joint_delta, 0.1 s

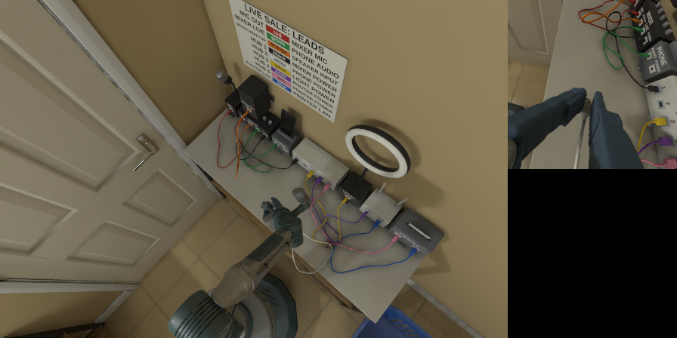R joints 14 6 126 57 44 61, 508 32 937, 41 50 -76, 87 -48 16, 11. Torso joints 20. Base. Camera 273 -177 2046, 27 28 -92, 45 -88 -14

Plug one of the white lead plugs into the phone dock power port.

R432467529528368589489 B500500500
